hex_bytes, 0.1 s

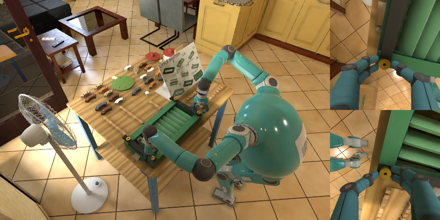R 224 1039 928, 0 100 0, -92 -1 39, 27, tips 0 -23 145, 12 21 146, -12 21 146. L -72 1040 589, 1 100 0, 51 0 86, 27, tips 0 23 145, 12 -21 147, -12 -22 147. Base. Camera 1122, 0 74 67, 100 0 0

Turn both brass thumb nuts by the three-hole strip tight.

7F880E7FE7F67F755FC7880080080080080A80D80080980D8068058037EF7FE55CC70800800800800800800800800800800800800
